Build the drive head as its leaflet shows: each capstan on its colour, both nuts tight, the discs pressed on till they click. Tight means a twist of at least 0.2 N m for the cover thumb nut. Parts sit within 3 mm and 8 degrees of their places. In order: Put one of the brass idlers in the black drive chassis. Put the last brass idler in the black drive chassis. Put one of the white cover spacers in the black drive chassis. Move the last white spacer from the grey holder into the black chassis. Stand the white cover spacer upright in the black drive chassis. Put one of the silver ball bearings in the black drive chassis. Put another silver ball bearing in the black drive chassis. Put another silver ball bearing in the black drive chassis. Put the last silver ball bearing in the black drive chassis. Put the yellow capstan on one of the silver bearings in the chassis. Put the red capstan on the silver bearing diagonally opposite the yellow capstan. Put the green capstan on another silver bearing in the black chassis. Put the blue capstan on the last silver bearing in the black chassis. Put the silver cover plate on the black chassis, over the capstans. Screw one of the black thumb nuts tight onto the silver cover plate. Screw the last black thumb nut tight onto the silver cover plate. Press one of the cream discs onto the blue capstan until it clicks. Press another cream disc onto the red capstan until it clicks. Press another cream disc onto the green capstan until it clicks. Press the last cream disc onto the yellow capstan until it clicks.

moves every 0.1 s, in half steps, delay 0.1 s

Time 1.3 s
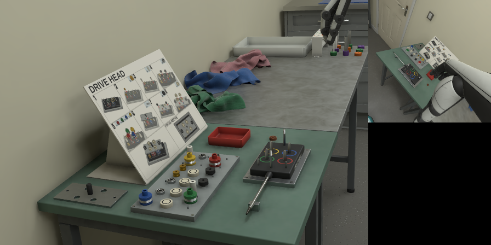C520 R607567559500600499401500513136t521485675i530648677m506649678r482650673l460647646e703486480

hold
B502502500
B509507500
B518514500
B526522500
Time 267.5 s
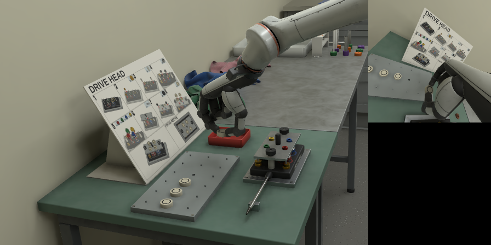C520 R516620546499600500430499571011t524543654i525587656m509563590r486560580l469559573e616529459

R594496514
R594500514
R592500515
R592502515
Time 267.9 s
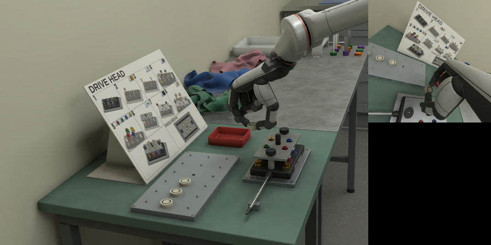C520 R536619549499600500430499571011t524543654i525587656m509563589r486560580l469559572e624529451

R590508515
R578518512
R560532509
R540536508
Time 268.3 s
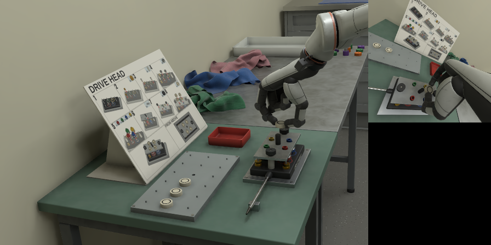C520 R554622552499600500430499571011t524543654i525587656m509563589r486560580l469559572e627530444

R521530503
R510520501
R503510501
hold
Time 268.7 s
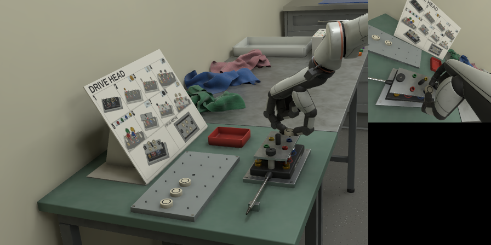C520 R558628553500600500430500571011t524543654i525587656m509563589r486560580l469559572e626530444

hold
hold
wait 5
R498500501
hold
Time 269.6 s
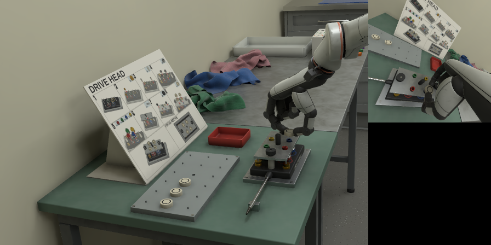C520 R558628553501600500430500572011t524543654i525587656m509563589r486560580l469559572e626530444

hold
hold
R499500498499500498500
R497502499498500497500
R497504502498500497500
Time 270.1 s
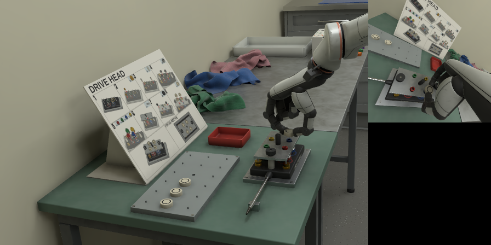C520 R558628553501600500430501571011t524543654i525587656m509563589r486560580l469559572e626530445

R498506501
R500510500497500499500
R501512497
R502512499500500500500
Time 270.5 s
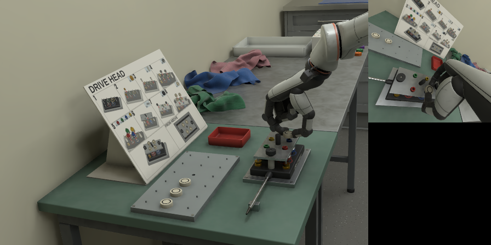C520 R558630553503600498430503571011t524543654i525587656m509563589r486560580l469559572e625529447

R502510499
R500510500
R500512500
R499516498t503519492i503483492m500501500r499501499
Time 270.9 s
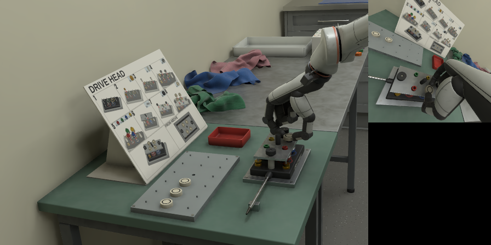C520 R558632553503600498430503571011t524542654i525587656m509563589r486560580l469559572e624529447

R499518498
hold
hold
R501508497
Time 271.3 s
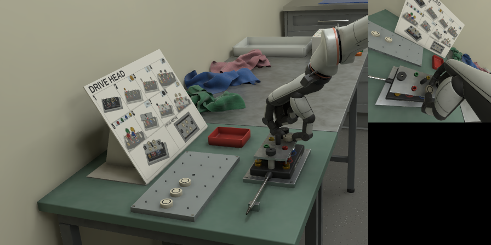C520 R558632553502600498430503571012t524542653i525586655m509564589r485561579l469559572e624529448

R501504497
R499500498
R499496498
hold
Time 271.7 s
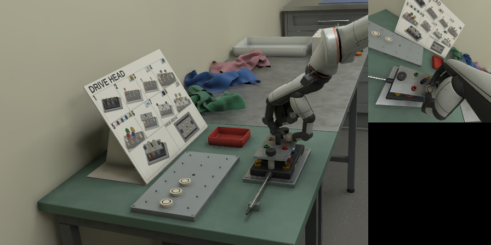C520 R558632553503600498430503571012t524542654i525587656m509564589r485561579l469559572e624529447

hold
R500496500t502517493i503484493
R500494500t501508497i501493497
Rt500499500i500500499
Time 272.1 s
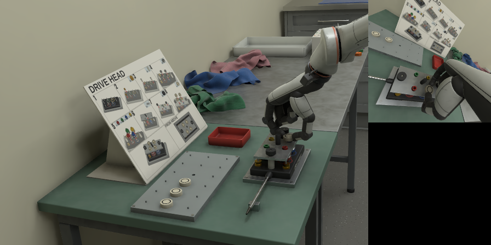C520 R558632553503600498430503571011t524543654i525587656m509564589r485561579l469559572e625529447

R499496498i500501500
R498490497t500498500i500502500
R494482494500498500500t500498500i500502500
R478470488500494500500t499496500i499506500m500499502r500499501l500499501
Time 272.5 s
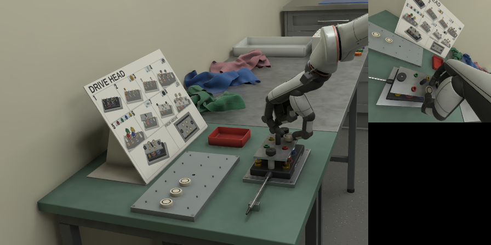C520 R558630553503600498430503571013t524541654i525588656m509564589r485561579l469559572e625529447

R460464478500490500500t500496500i499507500m500499508r500498506l501498505
R440468465500486500500m500499508r500498505l500498504
R426478457500482500500t500499500m500500509r500498509l501498507
R417498451498480501500i500501500m500500508r500500506l501499505
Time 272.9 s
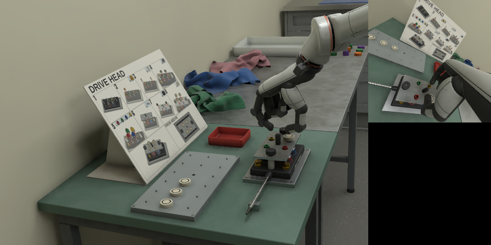C520 R549624548503600499425503566021t524537654i524595656m509563596r486559584l469557576e626530446

R411514449499478503500m500499507r500500505l501500504
R410526448499478503500r500500503l501500502
R410528448499478503500r500500503l500500502
R410530448499478506500l500500502
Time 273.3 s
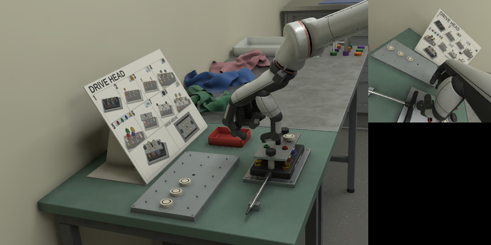C520 R531625537504600500416503554021t524537654i524596657m509562605r486558591l469556582e624529450

R413528448499478506500r500499502l500500502
R412530447499478506500
R410528448499478506500l501499501
R411526449498478504500m500500501
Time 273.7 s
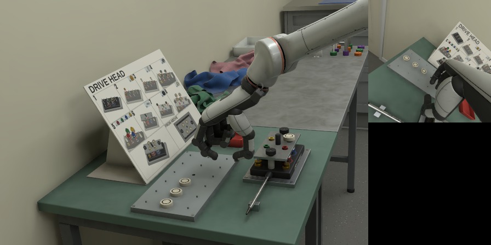C520 R511632526503600500408503539021t524537654i524596657m509562605r486557594l469556584e617529457

R413524448499478503500
R412524447500478504500
R413522448499480506500
R422518455499482506500
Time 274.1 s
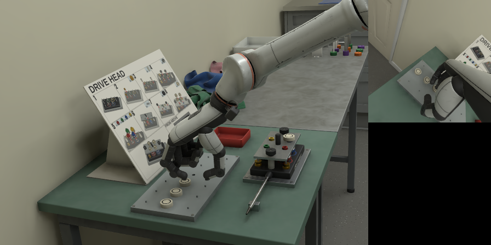C520 R492637515503600501403503523021t524537654i524596657m509561606r486557594l470555585e605531463

R435514461499484506500
R455508474499488506500
R473504484498492504500
R489502493
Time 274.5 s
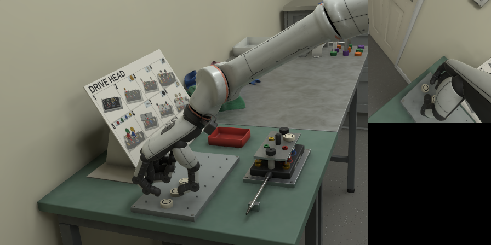C520 R478640506501600501401501511021t524537654i524596657m509561606r486557594l470555585e596534466

R496500498499500503500
hold
hold
hold
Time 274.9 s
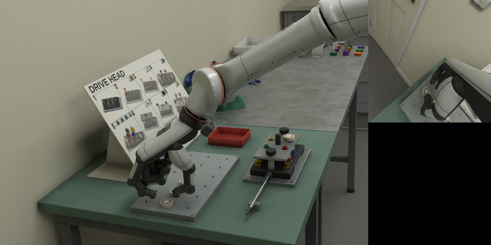C520 R476641505500600500400500509021t524537654i524596657m509561606r486557594l470555585e594534467

hold
hold
R504498500
hold
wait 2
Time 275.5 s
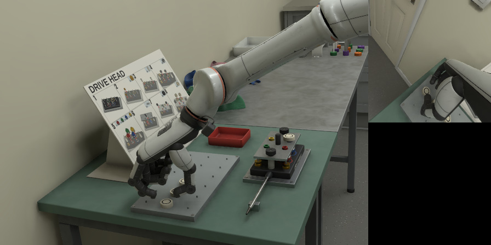C520 R476641505500600500400500509021t524537654i524596657m509561606r486557594l470555585e595534467

R502512499
R502524499
R503526501
R503518501
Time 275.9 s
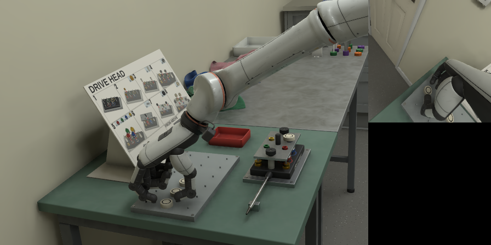C520 R476644505500600500400500509021t524537654i524596657m509561606r486557594l470555585e594535467

R503510501
hold
R502500499
hold
Rt500503500i500498500
Rt500505500i500496500
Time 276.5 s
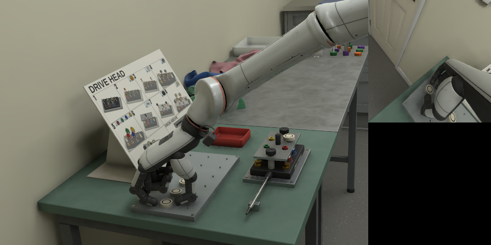C520 R476646505500600500400500509021t524537654i524596656m509561606r486557594l470555585e593535468

hold
Ri500496501
Rt500502500i500496501
Ri500496501
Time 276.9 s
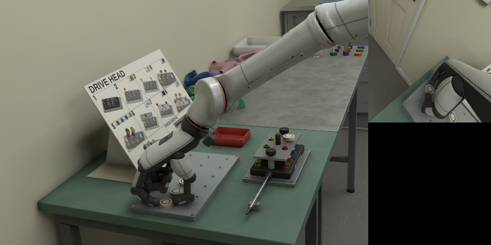C520 R476646505500600500400500509014t524541655i524592656m509561606r486557594l470555585e593535468

Rt500499500i500500501
Rt501505498i501494498m500500498r500500498l500500499
Rt501512495i502488494m500499495r500500496l501500496
Rt502518492i503483491r500500496l501501496
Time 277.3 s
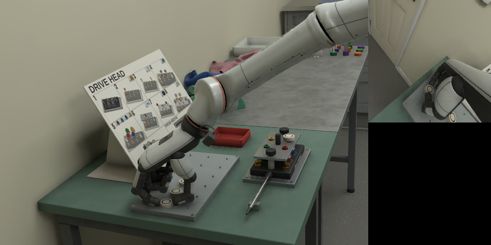C520 R476646505500600500400500509011t524542654i525589656m509561604r486557593l470555584e593535468

R503498501m500500495r500500496l501501496
R503486501t502518493i503483493m500500495r500500496l501501496
R503470501r500501496
R510450505m500500496r500501496l500501497
